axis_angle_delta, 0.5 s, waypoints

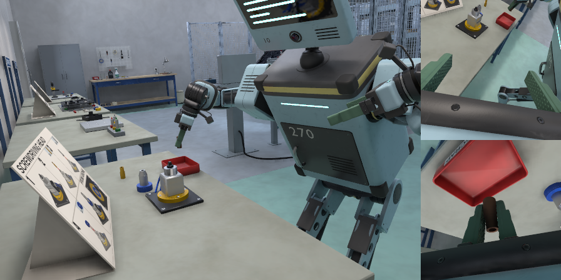R 343 -462 118, 33 -24 -91, 58 81 0, 18. L 328 224 296, 15 -89 -42, -97 -21 9, 110. Base. Camera 1000 614 432, -59 -77 -24, -78 62 -7

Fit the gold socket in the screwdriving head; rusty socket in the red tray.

right position: -0.8 -0.9 -3.4; rotation: 0.02 0.00 -1.00 4.1; gripper: 0.0
left position: 0.0 0.0 0.0
base: 0.0 0.0 0.0
